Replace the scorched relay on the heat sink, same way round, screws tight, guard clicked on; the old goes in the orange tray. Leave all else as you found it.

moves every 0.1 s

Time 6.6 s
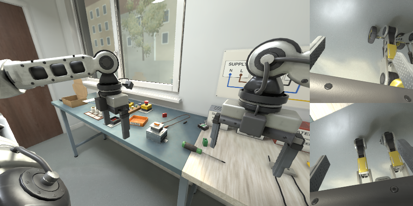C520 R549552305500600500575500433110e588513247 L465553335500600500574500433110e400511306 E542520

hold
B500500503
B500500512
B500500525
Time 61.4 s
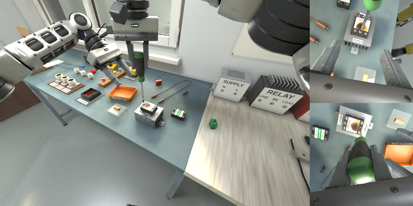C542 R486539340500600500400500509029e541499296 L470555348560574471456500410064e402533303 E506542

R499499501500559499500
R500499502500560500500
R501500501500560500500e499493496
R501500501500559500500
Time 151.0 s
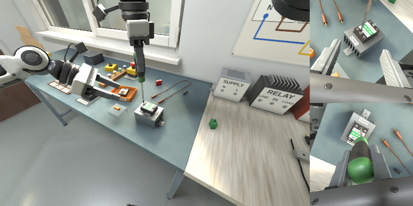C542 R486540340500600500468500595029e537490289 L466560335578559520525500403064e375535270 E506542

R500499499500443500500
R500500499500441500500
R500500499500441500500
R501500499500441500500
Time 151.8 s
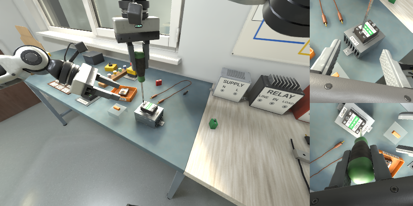C542 R486539339500600500411500454029e540494293 L466560335578559520525500403064e375535270 E506542

R501500500500441500500
R501500500500440500500
R501500500500440500500
R501500500500441500500
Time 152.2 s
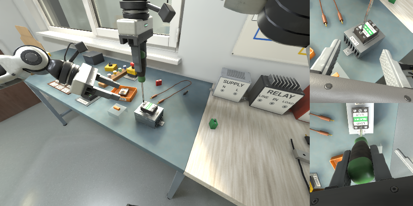C542 R487539339500600500479500402029e542497294 L466560335578559520525500403064e375535270 E506542

R500500501500441500500
R500500501500441500500e499503502
R500500501500441500500
R500500501500440500500
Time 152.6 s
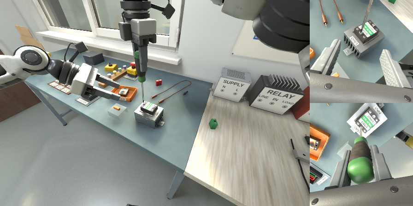C542 R487539340500600500561500421029e542499296 L466560335578559520525500403064e375535270 E506542

R500500501500440500500
R500500501500441499500
R500500501500441499500
R499500501500444500500
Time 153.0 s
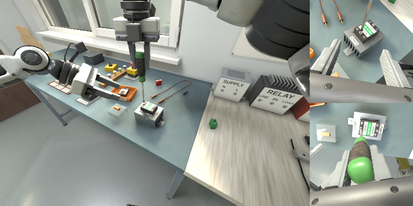C542 R487539340500600500600500496029e542501297 L466560335578559520525500403064e375535270 E506542

R499501500500465500500
R500502500500487500500
R500505500
R500506500
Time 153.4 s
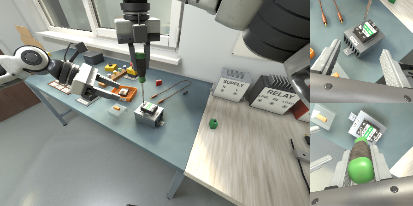C542 R487541340500600500596500528029e542503297 L466560335578559520525500403064e375535270 E506542

R500505500
hold
hold
R500503500500524500500
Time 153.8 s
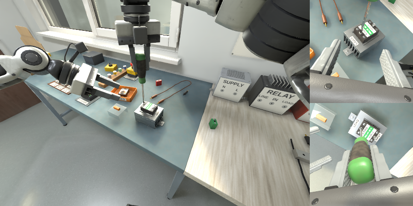C542 R487541340500600500596500528029e542503297 L466560335578559520525500403064e375535270 E506542

R500503500500548500500
R500503500500559500500e501494498
R500503499500560500500
R500503499500560500500
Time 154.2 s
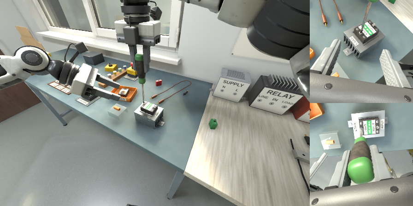C542 R487541340500600500588500453029e542501297 L466560335578559520525500403064e375535270 E506542

R500503499500560500500
R500503499500561500500
R499503499500561500500
R499503499500560501500e499493497
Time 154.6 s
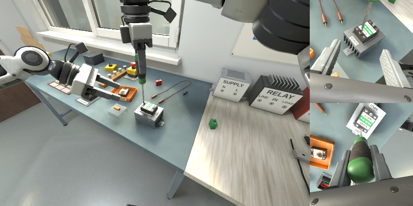C542 R487541340500600500520500402029e542499296 L466560335578559520525500403064e375535270 E506542

R499503500500560501500
R498503500500560500500
R498503500500560500500
R498503500500561500500
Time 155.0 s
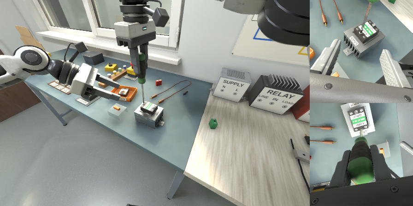C542 R486541339501600500438500422029e541496294 L466560335578559520525500403064e375535270 E506542

R498503500500561501500
R498503501500560500500
R498503501500560500500e495493495
R499503501500560500500
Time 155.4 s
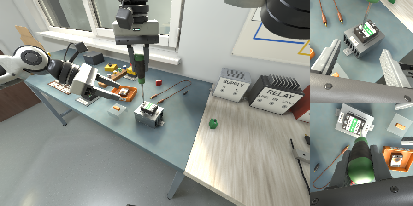C542 R486541340500600500400500498029e540494292 L466560335578559520525500403064e375535270 E506542

R499503501500560500500
R499503501500560500500
R499503502500561500500
R499503502500561500500
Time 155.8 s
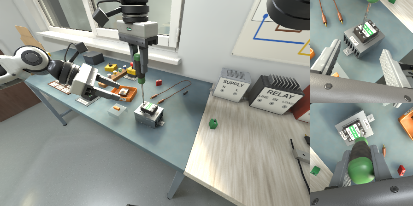C542 R486541340500600500434500575029e538492291 L466560335578559520525500403064e375535270 E506542

R500503501500556500500
R500499501501536500500
R499495501500510500500
R499494500500479500500
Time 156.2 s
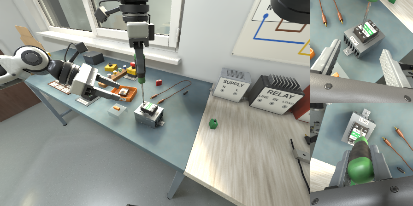C542 R486540340500600500480500598029e537490289 L466560335578559520525500403064e375535270 E506542

R499497499501454500500e502500501
R501499499500443500500
R500500499500441500500
R500500499500441500500
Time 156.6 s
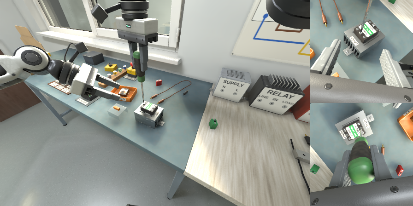C542 R486540340500600500418500557029e538492291 L466560335578559520525500403064e375535270 E506542

R500500499500441500500
R501500499500441500500
R501500499500441500500
R501500499500441500500
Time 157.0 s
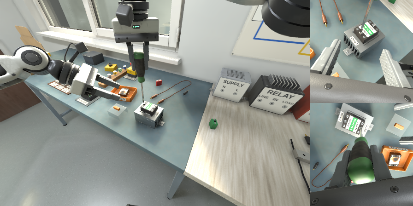C542 R486540339500600500403500474029e540494293 L466560335578559520525500403064e375535270 E506542

R501500500500441500500e503503502
R501499500500441500500
R501499500500440500500
R501500500500440500500
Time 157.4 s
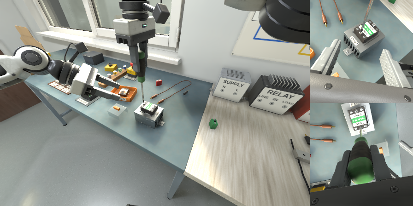C542 R486539339500600500458500409029e541496294 L466560335578559520525500403064e375535270 E506542

R502500501500441500500
R501500501500441500500
R500500501500441500500
R500500501500441500500
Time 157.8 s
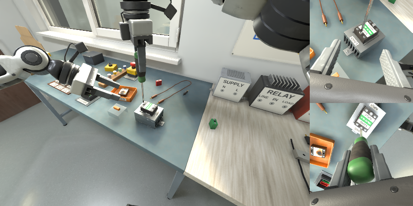C542 R487540340500600500543500410029e542499295 L466560335578559520525500403064e375535270 E506542

R500500501500440500500
R500500501500440500500
R500500501500441499500
R499500501500441499500
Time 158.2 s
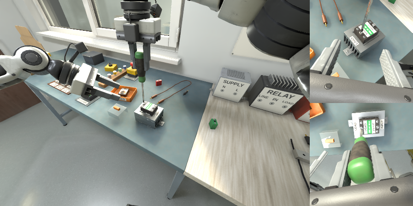C542 R487540340500600500597500475029e542501297 L466560335578559520525500403064e375535270 E506542

R499500500500444500500e498501500
R500501500500465500500
R500502500500487500500
R500505500
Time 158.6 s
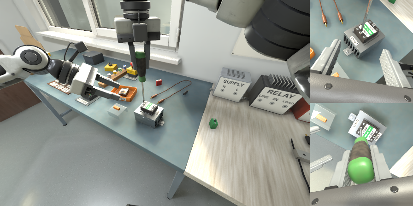C542 R487540340500600500596500527029e542502297 L466559335578559520525500403064e375535270 E506542

R500507500
hold
hold
hold
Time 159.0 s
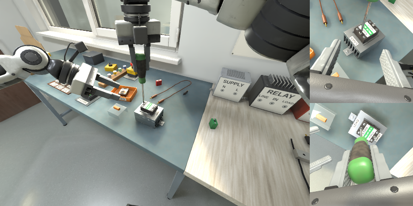C542 R487541340500600500596500528029e542502297 L466559335578559520525500403064e375535270 E506542

R500503500500524500500
R500503500500549500500
R500503500500559500500
R500503500499560500500
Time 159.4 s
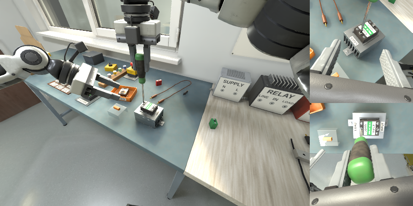C542 R487541340500600500593500463029e542501297 L466559335578559520525500403064e375535270 E506542

R500503499500560500500
R500503499500560500500
R499503499500560500500
R499503499499561500500e499493497
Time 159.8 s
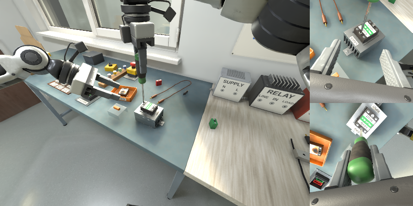C542 R487541340500600500531500405029e542499296 L466559335578559520525500403064e375535270 E506542

R499503499500561500500
R499503499500560500500
R498503500500560500500
R498503500500560500500
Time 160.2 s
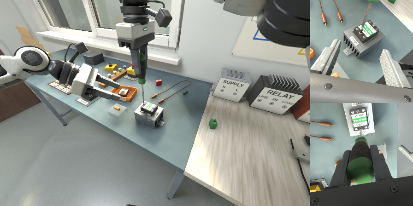C542 R486541339501600500446500416029e542497295 L466560335578559520525500403064e375535270 E506542

R498503500500560500500
R498503500500560501500
R498503501500560501500e496493495
R498503501500560500500
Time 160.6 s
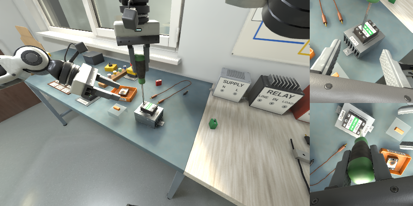C542 R486541340500600500401500487029e540494293 L466560335578559520525500403064e375535270 E506542

R498503501500561500500
R498503501500561500500
R499503501501560500500
R499503501501560500500
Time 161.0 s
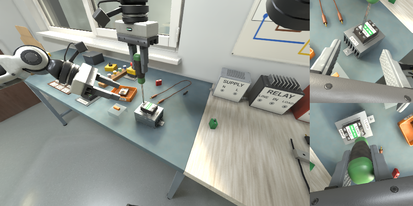C542 R486541340500600500426500568029e538492291 L466559335578559520525500403064e375535270 E506542

R499503502500560500500
R500503502500556500500
R500499501500536500500
R500495501501510500500
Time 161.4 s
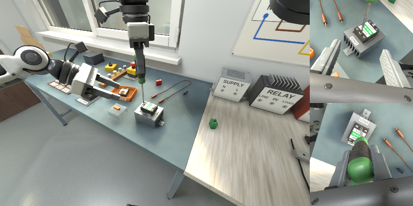C542 R486541340500600500481500598029e537490289 L466559335578559520525500403064e375535270 E506542

R499494500500479500500
R499496499500454500500e501501501
R500500499500443500500e504502502
R500500499500441500500
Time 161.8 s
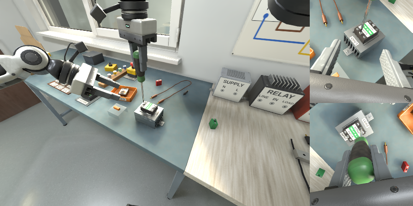C542 R486540340500600500425500566029e537491290 L466559335578559520525500403064e375535270 E506542

R500500499500441500500
R501499499500441500500
R501500499500441500500
R501500500500441500500
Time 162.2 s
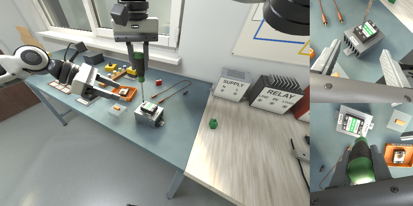C542 R486540339500600500401500485029e539493292 L466559335578559520525500403064e375535270 E506542

R501500500500441500500
R501500499500441500500
R501500500500441500500
R501500500500441500500e502503502
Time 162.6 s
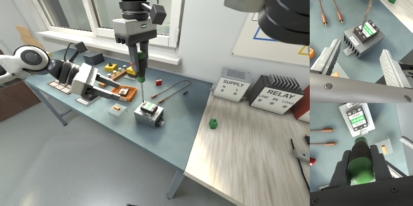C542 R486540339500600500448500415029e541496294 L466559335578559520525500403064e375535270 E506542

R501500501500441500500
R501500500500440500500
R501500501500440500500
R501500501500441500500
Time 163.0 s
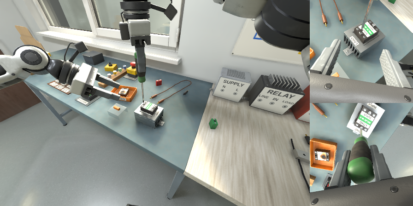C542 R487540340500600500533500406029e542498295 L466559335578559520525500403064e375535270 E506542

R500499501500441500500
R500500501500441500500
R499500501500440499500
R500500501500440499500
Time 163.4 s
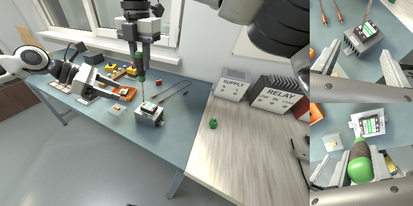C542 R487539340500600500594500465029e542500296 L466559335578559520525500403064e375535270 E506542

R499500500500441500500
R499500501500445500500
R500501501500465500500
R500503500500487500500
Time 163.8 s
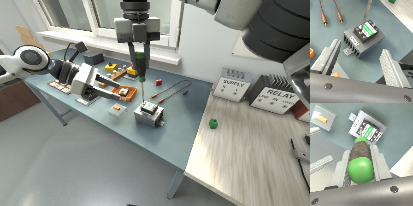C542 R487540340500600500596500527029e541502297 L466559335578559520525500403064e375535270 E506542

R500505500500498500500e502499500
R500506500
R500504500
hold
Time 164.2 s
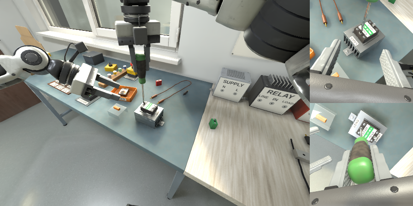C542 R487541340500600500596500527029e542502297 L466560335578559520525500403064e375535270 E506542

hold
R500503500500523500500
R500503500500547500500
R500503500500557500500
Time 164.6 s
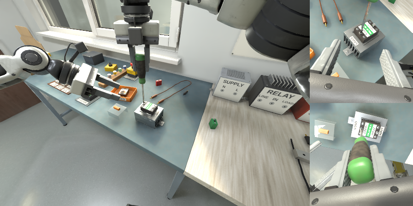C542 R487541340500600500599500485029e542502297 L466560335578559520525500403064e375535270 E506542

R500503500500558500500
R500503499500559500500
R500503499500559500500
R499503499500558500500e500493497
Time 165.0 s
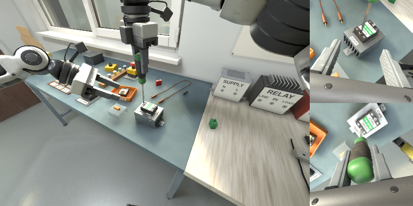C542 R487541340500600500554500416029e543500296 L466560335578559520525500403064e375535270 E506542

R499503499500558500500
R498503499500559500500
R498503500500559501500
R498503500500558501500
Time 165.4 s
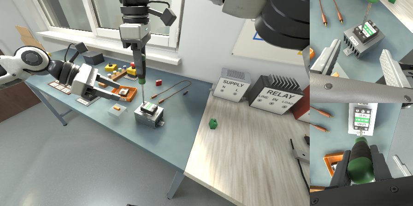C542 R487541340500600500472500404029e542498295 L466560335578559520525500403064e375535270 E506542

R498503500500558501500
R498503500500559500500
R497503500500559500500e496493495
R498503500501558500500
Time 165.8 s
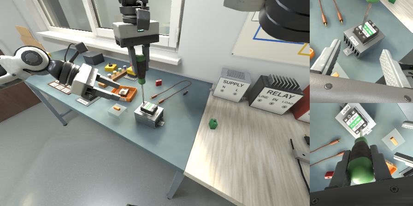C542 R486542339501600500410501457029e541495294 L466560335578559520525500403064e375535270 E506542

R498503501501555501500
R498503501500536501500
hold
hold
